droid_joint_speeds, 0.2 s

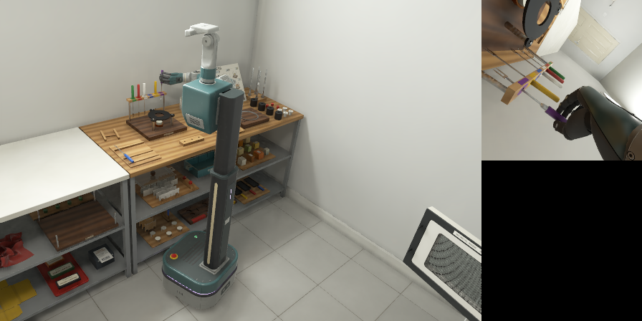R joints 49 59 -49 51 -16 55 -9, 698 -431 1084, 100 7 -4, -8 100 -4, 11, tips 16 34 125, 21 61 125, 4 60 126, -13 58 122, -27 57 109. Torso joints 785. Base. Camera -966 1506 2037, 39 -76 -52, -85 -52 11

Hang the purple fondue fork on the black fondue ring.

[-0.17, -0.15, 0.04, -0.13, -0.01, 0.00, -0.32, 1.00, 0.000, 0.000, 0.000, 0.000, 0.000, 0.000, 0.000, 0.000, 0.000, 0.000, 0.000, 0.000, 0.000, 0.000, 0.000, 0.000, 0.000, 0.000, 0.00]
